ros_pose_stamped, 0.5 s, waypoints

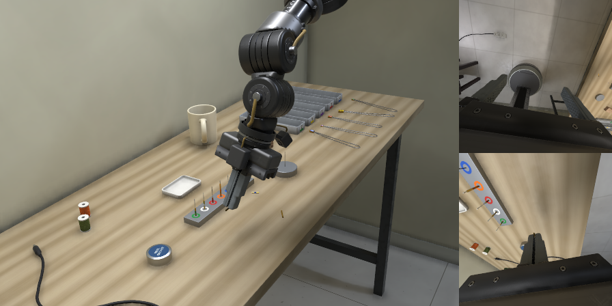R 616 -531 85, 34 -19 -92, -2 98 -21, 2. L 509 -54 367, 0 0 -100, 0 -100 0, 110. Camera 1218 -20 562, -69 -58 -43, -63 78 -5
right_pose: {position: {x: 0.6156, y: -0.5312, z: 0.0852}, orientation: {x: -0.025, y: 0.980, z: -0.103, w: 0.169}}
right_gripper: {position: 0.0020}
left_pose: {position: {x: 0.5091, y: -0.0535, z: 0.3666}, orientation: {x: -1.000, y: 0.000, z: 0.000, w: 0.001}}
left_gripper: {position: 0.1100}

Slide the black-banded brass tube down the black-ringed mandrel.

right_pose: {position: {x: 0.5351, y: -0.5739, z: 0.0939}, orientation: {x: -0.344, y: 0.878, z: -0.332, w: -0.008}}
right_gripper: {position: 0.0000}
left_pose: {position: {x: 0.5096, y: -0.0531, z: 0.3663}, orientation: {x: -1.000, y: 0.000, z: 0.000, w: 0.001}}
